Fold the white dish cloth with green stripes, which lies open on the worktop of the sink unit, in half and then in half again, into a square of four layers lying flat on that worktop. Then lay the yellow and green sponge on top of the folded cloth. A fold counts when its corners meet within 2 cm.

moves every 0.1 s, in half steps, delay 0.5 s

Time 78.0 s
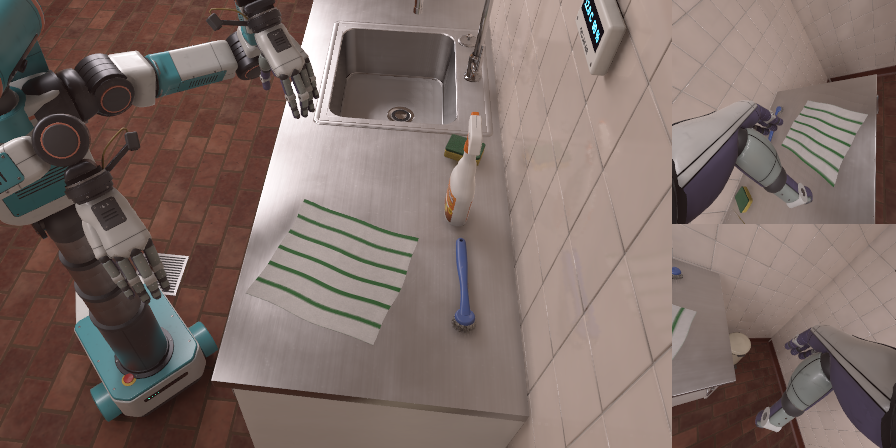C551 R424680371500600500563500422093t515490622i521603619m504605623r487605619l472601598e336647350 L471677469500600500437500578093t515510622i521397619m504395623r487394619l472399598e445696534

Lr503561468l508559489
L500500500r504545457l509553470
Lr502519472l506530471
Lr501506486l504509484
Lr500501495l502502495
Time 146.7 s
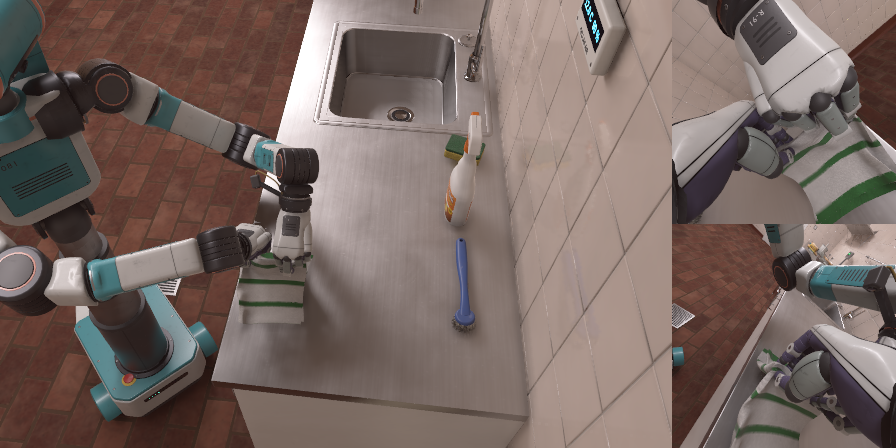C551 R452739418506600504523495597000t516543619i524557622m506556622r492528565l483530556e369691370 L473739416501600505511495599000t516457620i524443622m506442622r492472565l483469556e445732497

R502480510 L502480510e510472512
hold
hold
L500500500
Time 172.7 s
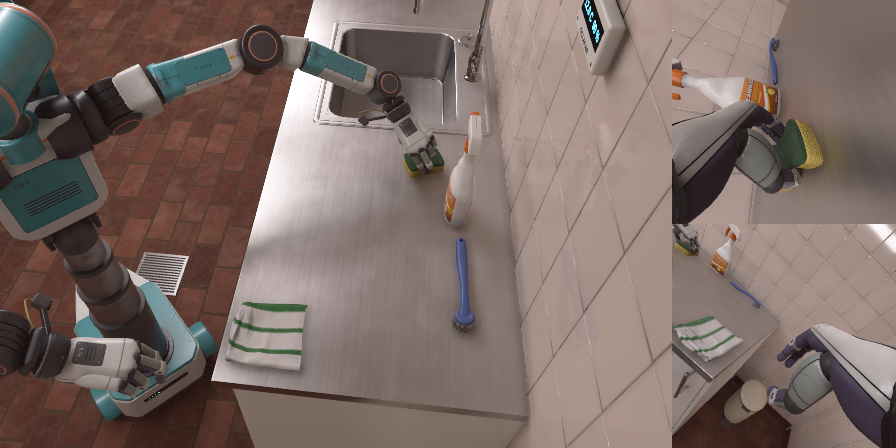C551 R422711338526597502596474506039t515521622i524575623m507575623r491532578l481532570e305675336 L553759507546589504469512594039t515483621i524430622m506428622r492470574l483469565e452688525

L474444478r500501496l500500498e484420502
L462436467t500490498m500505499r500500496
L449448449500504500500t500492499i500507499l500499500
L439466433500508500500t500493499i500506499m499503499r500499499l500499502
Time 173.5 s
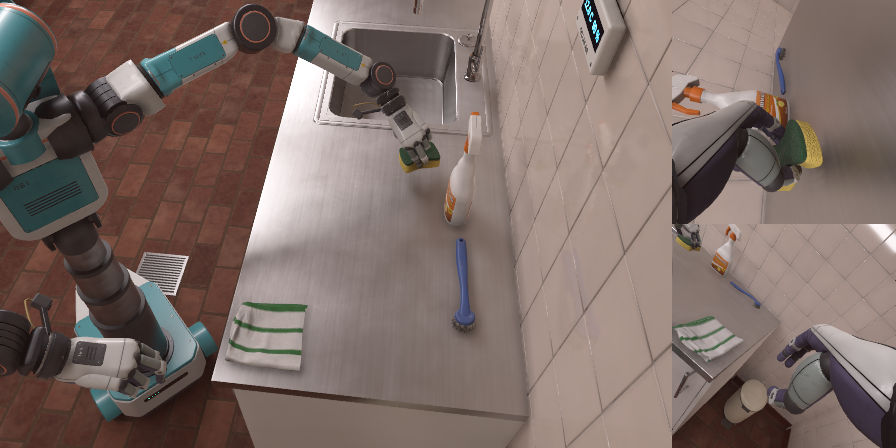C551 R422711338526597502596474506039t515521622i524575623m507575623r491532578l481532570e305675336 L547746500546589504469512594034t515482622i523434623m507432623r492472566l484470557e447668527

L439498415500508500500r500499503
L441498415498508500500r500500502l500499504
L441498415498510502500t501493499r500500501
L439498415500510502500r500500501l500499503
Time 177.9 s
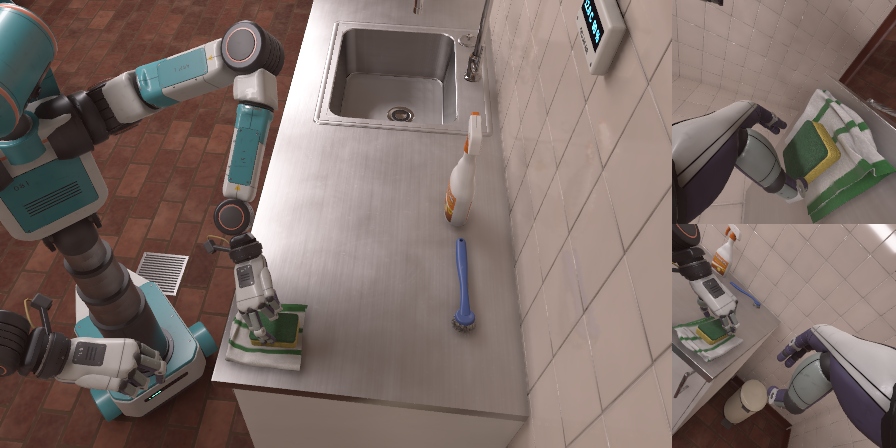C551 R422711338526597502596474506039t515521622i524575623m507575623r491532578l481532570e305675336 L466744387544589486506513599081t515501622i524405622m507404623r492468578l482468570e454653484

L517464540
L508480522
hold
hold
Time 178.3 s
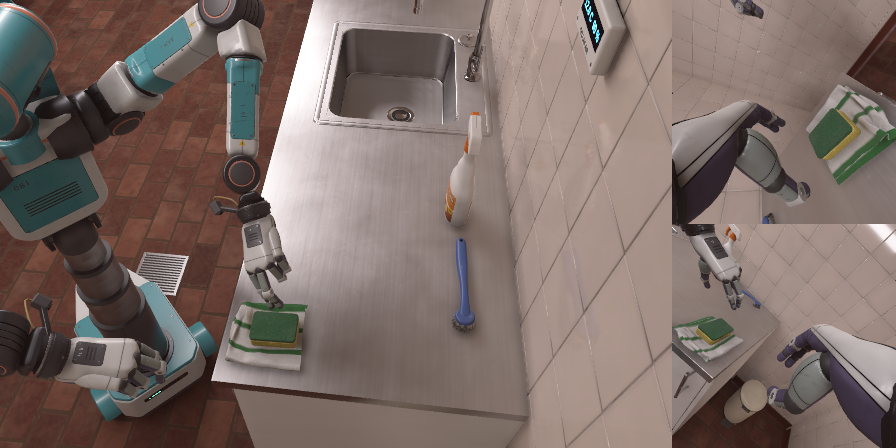C551 R422711338526597502596474506039t515521622i524575623m507575623r491532578l481532570e305675336 L471728399544589486506513599089t515505622i524401621m507400623r492468578l482468570e443639497

L502500502500500500500
L500498502
hold
hold
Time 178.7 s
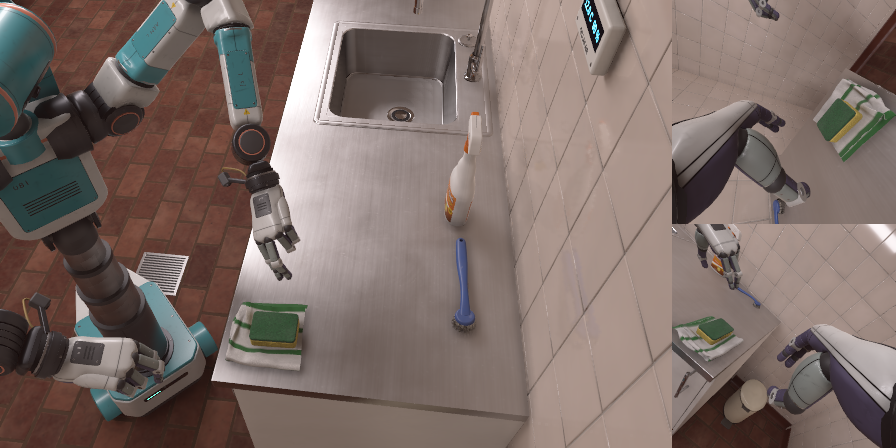C551 R422711338526597502596474506039t515521622i524575623m507575623r491532578l481532570e305675336 L474721406544589486506512599089t515505622i524401621m507400623r492468578l482468570e437634500

hold
hold
hold
hold
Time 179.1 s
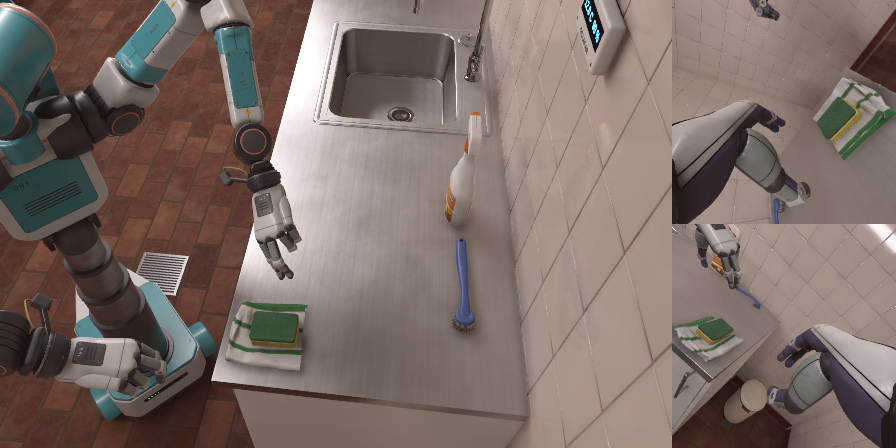C551 R422711338526597502596474506039t515521622i524575623m507575623r491532578l481532570e305675336 L475721406544589486506512599089t515505622i524401621m507400623r492468578l482468570e437634500

hold
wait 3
R496498502 L498498500
L498498500
L500500496
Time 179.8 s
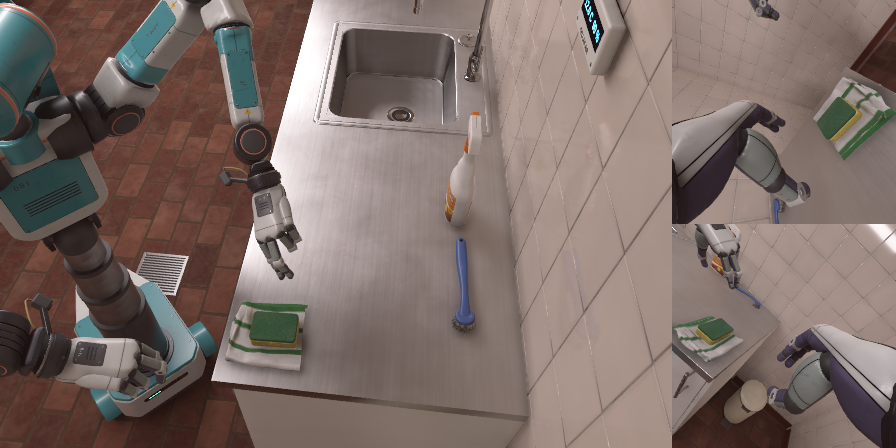C551 R422711338526597502596474506039t515521622i524575623m507575623r491532578l481532570e305675336 L475721406544589486506512599089t515505622i524401621m507400623r492468578l482468570e438634500

hold
hold
hold
hold
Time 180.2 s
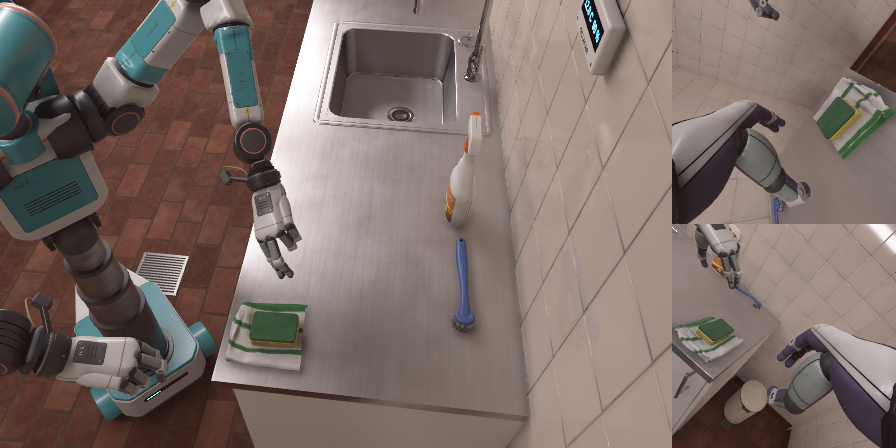C551 R422711339526597502596474506039t515521622i524575623m507575623r491532578l481532570e305675336 L474721406544589486506512599089t515505622i524401621m507400623r492468578l482468570e437633500

hold
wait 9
L500500502
L500500504
L500498504
done
